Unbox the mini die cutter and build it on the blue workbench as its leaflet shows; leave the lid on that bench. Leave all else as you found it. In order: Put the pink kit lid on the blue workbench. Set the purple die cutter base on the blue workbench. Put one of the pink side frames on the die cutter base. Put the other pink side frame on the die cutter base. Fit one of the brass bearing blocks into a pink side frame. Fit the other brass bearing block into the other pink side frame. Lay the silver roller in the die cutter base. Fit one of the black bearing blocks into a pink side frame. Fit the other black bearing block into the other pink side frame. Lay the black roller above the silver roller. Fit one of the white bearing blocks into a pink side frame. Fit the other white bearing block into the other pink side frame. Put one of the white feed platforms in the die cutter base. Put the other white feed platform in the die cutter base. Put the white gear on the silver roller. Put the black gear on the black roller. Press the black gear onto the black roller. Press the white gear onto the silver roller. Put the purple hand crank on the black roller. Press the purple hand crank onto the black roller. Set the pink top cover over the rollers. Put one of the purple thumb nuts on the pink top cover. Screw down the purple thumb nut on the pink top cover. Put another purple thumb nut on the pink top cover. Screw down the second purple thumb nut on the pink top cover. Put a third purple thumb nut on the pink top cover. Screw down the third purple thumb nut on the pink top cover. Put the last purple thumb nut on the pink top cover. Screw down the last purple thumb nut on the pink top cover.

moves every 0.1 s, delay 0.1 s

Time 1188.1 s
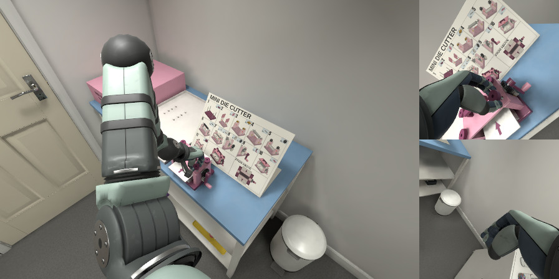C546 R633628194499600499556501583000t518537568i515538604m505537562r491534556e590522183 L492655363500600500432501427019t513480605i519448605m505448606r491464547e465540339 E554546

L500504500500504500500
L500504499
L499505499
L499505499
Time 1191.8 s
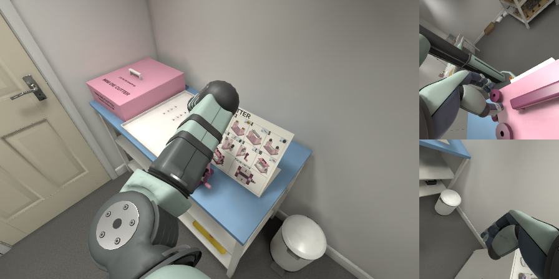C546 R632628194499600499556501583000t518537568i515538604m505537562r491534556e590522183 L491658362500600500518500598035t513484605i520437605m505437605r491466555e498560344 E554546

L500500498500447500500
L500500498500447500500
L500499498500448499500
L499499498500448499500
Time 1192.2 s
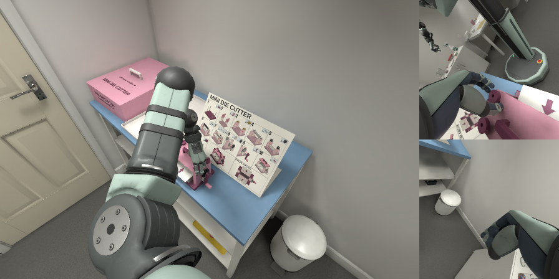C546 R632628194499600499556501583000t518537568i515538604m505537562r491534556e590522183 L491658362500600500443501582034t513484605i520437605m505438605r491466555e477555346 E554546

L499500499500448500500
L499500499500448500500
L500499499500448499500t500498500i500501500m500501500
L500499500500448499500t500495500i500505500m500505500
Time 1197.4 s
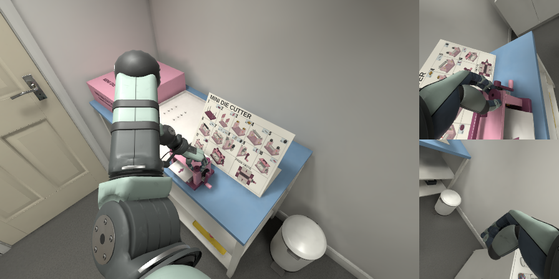C546 R633628194499600499556501583000t518537568i515538604m505537562r491534556e590522183 L491658363501600500401501517020t513476605i520444606m506445605r491466551e469550344 E554546

L499498498500552501500t500490497m500504499r500500498
L499498498500552501500
L499498498500552500500
L499498498500552500500r500499498
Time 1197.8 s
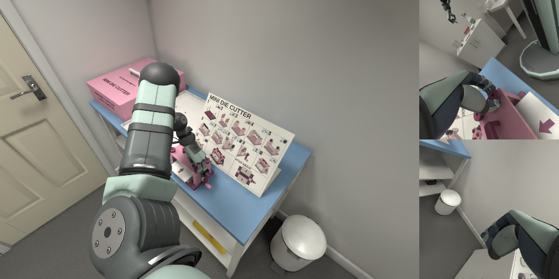C546 R632628194499600499556501583000t518537568i515538604m505537562r491534556e590522183 L491658362501600500442501581020t513476604i520444606m506444605r491466549e481557347 E554546

L499497498500552501500
L499497498500553501500
L500497498500552501500t500493498i499506499m500504499
L500497498500550501500t500497500i500502500m500501500e565511474
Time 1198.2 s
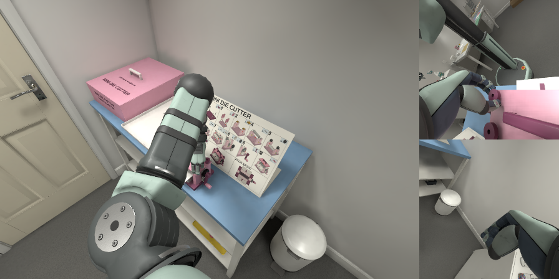C546 R632628194499600499556501583000t518537568i515538604m505537562r491534556e590522183 L491658362500600499517501599020t512477604i520444605m506444605r491465548e504563342 E554546

L500496498500546500500t501500500i500499500m500499500r500500501
L500496498500531500500t500501500
L500498499501515500500i500499500m500499500
Lt499501500i500499500m500499500
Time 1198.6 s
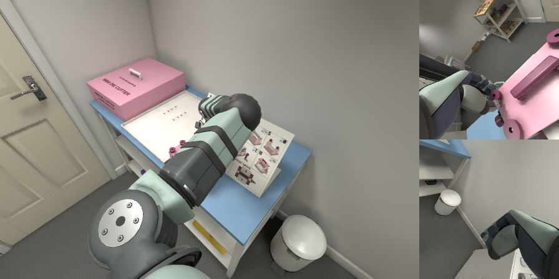C546 R632628194499600499556501583000t518537568i515538604m505537562r491534556e589522183 L490658362499600499566501575023t513479605i520442606m506443606r491465548e522568332 E554546

L498500500500501500500t500502500i500497500m500496500
Lt500506500i500494500m500494500r500501502
Li500496500r500501504
Lt500503500r500501505
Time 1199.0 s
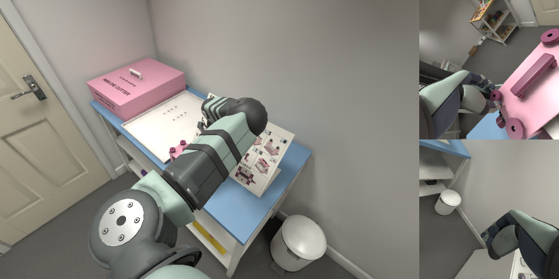C546 R632628194499600499556501583000t518537568i515538604m505537562r491534556e590522183 L491658362499600499568501573031t513482605i520438606m506439606r491466550e523568332 E554546

Lr500500504
L499499499500497500500r500500503
L498500499500480499500
L497501500500462499500
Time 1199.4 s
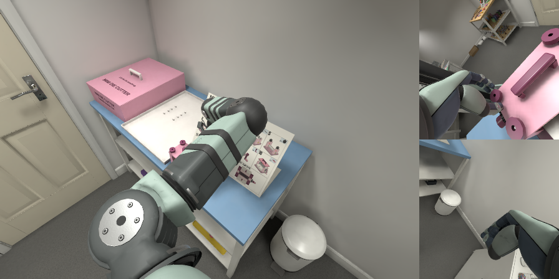C546 R632628194499600499556501583000t518537568i515538604m505537562r491534556e590522183 L491658362499600499564501577034t512484605i520437606m506437606r491466554e518566335 E554546

L497501501500453499500
L497501500500449499500
L498500499500447499500
L500500498500448500500
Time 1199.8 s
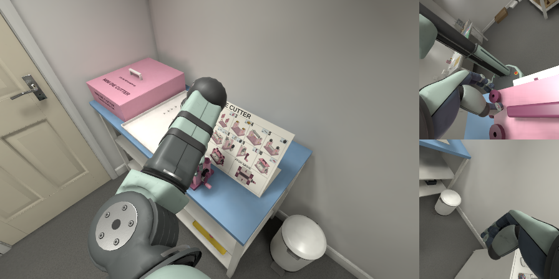C546 R632628194500600499556501583000t518537568i515538604m505537562r491534556e590522183 L491658362500600499499501600034t513484605i520437606m506437606r491466555e492560346 E554546

L500500498500448500500
L500499498500447499500
L499499499500447499500
L499500499500448500500e469482493
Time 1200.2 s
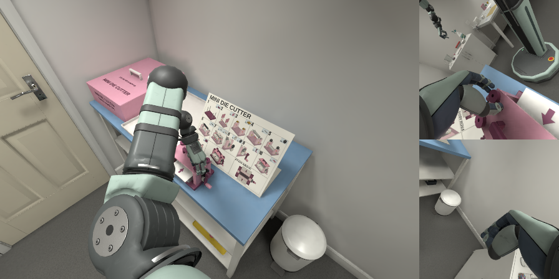C546 R632628194499600499556501583000t518537568i515538604m505537562r491534556e590523183 L491658362501600500428501569034t513484605i520437606m506437606r491466555e474554346 E554546

L499500499500448500500
L500500499500448499500t500497500i500504500m500503500
L500499499500449500500t500494500i500507500m500506500
L500499499500450500500i500507500
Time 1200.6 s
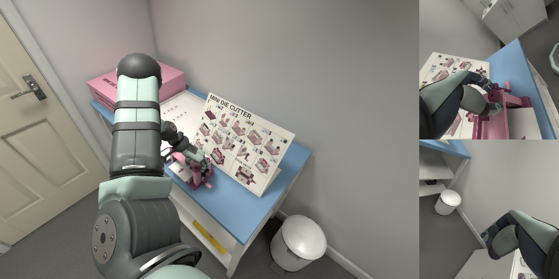C546 R633628194500600499556501583000t518537568i515538604m505537562r491534556e590522183 L491658363501600499400501499031t513483605i520439606m506439606r491466555e465547343 E554546

L500499500501451500500t500495500i500508500m500506500
L500500501501454500500t500495500i500508500m500506500
L499499500501469500500t500500499i499503499m500506499
Lt501495499i499504499m500502499
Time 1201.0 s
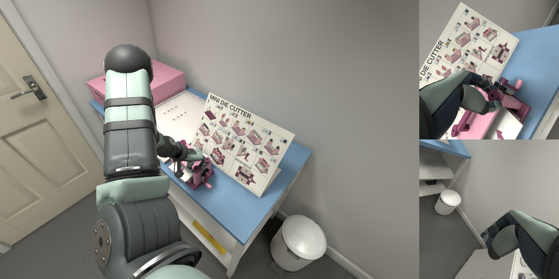C546 R633628194499600499556501583000t518537568i515538604m505537562r491534556e590522184 L492658363501600500424501435021t512479605i521447607m506444606r491466555e464543341 E554546

L498500500500514500500t501490498i499505498m499504498r500500499
L498500500500537500500t502485497i499508498m499506497r500500497
L498499500501548500500t501486496
L498499500501551500500t500486496i498509497m500508497
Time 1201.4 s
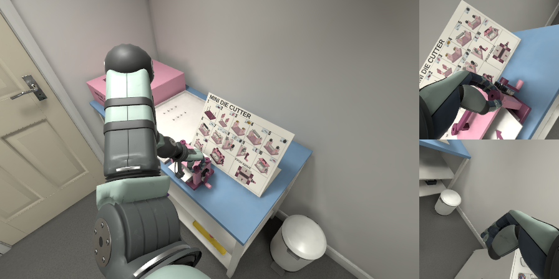C546 R633628194499600499556501583000t518537568i515538604m505537562r491534556e590522184 L491658363501600500408501460019t514477605i521447606m505445606r491466553e465545342 E554546

L499499500500552500500r500500498
L499499500500553501500t499487496i498510497r500500498
L499498500501554500500
L499498500501554500500r500500498
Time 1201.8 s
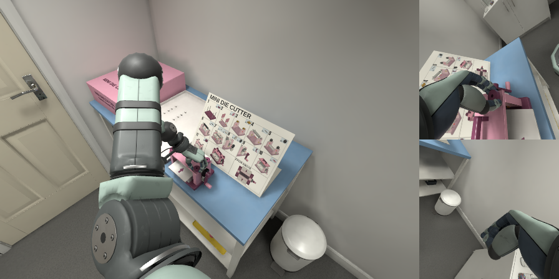C546 R633628194499600499556501583000t518537568i515538604m505537562r491534556e590522183 L491658362500600500406501534018t514477605i520447606m505445606r492466551e471552345 E554546

L499498500500554500500
L499498500500554501500
L500498500500554501500t499487496r500499498
L500497499500554500500
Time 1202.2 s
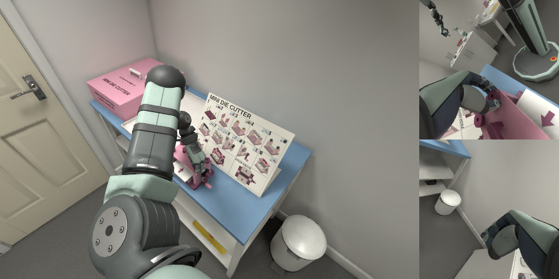C546 R632628194499600499556501583000t518537568i515538604m505537562r491534556e590522183 L491658362500600499458501591018t513477604i520447606m505445606r492466549e486559347 E554546

L500497499500554500500
L501497499500554500500t499490497i499506498m500506498
L501496499500552501500t500496499i500502499m500502499e564511474
L501496498500546500500t501500500i500499500m500499500r500500501
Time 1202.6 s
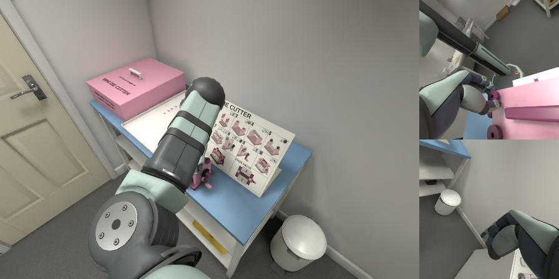C546 R632628194500600499556501583000t518537568i515538604m505537562r491534556e590522183 L491659362500600499534501594019t512477604i521447606m505445606r491465548e511564339 E554546

L501496498500532500500
Lt499501500i500499500m500499500
L499499499500486500500m500499500
L497501500500463500500t499503500i499498500m500497500
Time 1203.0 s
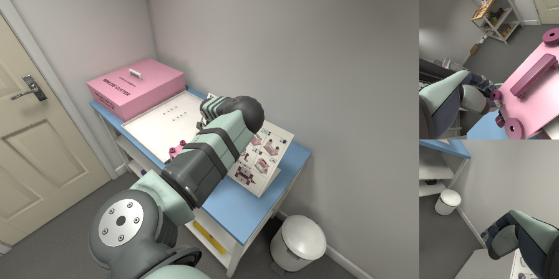C546 R632629194499600499556501583000t518537568i515538604m505537562r491534556e589523183 L490658362500600499564501577023t513479605i521444606m505444606r491465548e518566336 E554546

L496502501500452499500t500506500i499493499m500494500r500501502
L497501500500449499500t500508500i499491499r500501504
L499500499500448499500t500504499i500494499m500496499r500501505
L500499498500447500500t500500499i500498500r500500504
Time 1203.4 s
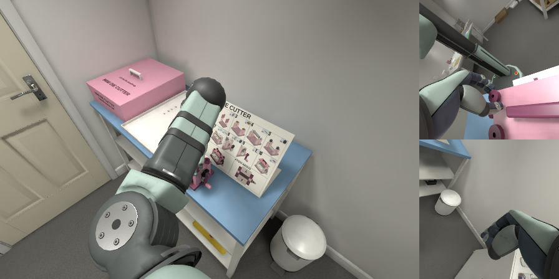C546 R632628194500600499556501583000t518537568i515538604m505537562r491534556e591523183 L491659362501600499499501600035t513485605i520437605m505438606r492466551e492560346 E554546

L500500497500447500500t500498500i500501500r500500503
L500500498500447499500r500500502
L500500499500448499500
L499500499500448500500
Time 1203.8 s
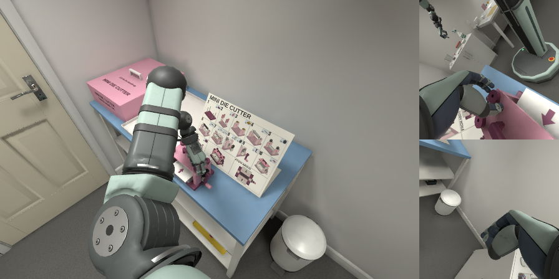C546 R632628194499600499556501583000t518537568i515538604m505537562r491534556e590523183 L491659362501600499428501569035t513484604i520437605m505437605r492466555e474555346 E554546

L499499499500448500500
L500499499501448500500t500498500i500502500m500501500
L500499499501449500500t500495500i500505500m500504500e483485491
L500499500500450500500t500495500i500505500
